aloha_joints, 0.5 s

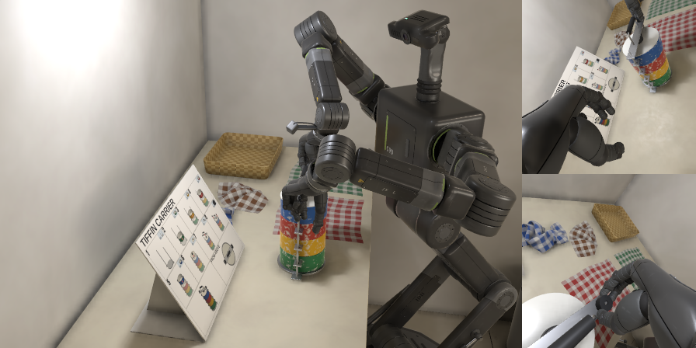R joints 139 2 -120 109 129 -94 173, 323 -63 264, 0 0 -100, -1 -100 0, 18, tips 15 28 124, 24 60 126, 6 61 125, -10 43 56, -22 42 51. L joints 106 59 -85 82 125 -86 -52, 474 292 323, 0 0 -100, -18 98 0, 45, tips 15 -17 124, 24 -76 126, 6 -77 125, -10 -40 66, -22 -39 60. Torso joints 300. Base. Camera 901 1257 954, -28 -85 -44, -95 31 0
[1.843, 1.035, -1.476, 1.436, 2.177, -1.495, -0.910, 0.47, 0.015, -0.017, 0.124, 0.024, -0.076, 0.126, 0.006, -0.077, 0.125, -0.010, -0.040, 0.066, -0.022, -0.039, 0.060, 2.425, 0.030, -2.094, 1.907, 2.248, -1.634, 3.017, 0.18, 0.015, 0.028, 0.124, 0.024, 0.060, 0.126, 0.006, 0.061, 0.125, -0.010, 0.043, 0.056, -0.022, 0.042, 0.051, 0.300, 0.000, 0.000, 0.000]

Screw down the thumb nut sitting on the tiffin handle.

[1.843, 1.035, -1.476, 1.436, 2.178, -1.495, -0.910, 0.47, 0.015, -0.016, 0.124, 0.024, -0.077, 0.126, 0.007, -0.077, 0.125, -0.010, -0.040, 0.066, -0.021, -0.039, 0.060, 2.425, 0.031, -2.094, 1.906, 2.245, -1.631, 3.014, 0.33, 0.015, 0.021, 0.124, 0.024, 0.072, 0.125, 0.006, 0.071, 0.125, -0.010, 0.043, 0.059, -0.022, 0.041, 0.054, 0.300, 0.000, 0.000, 0.000]
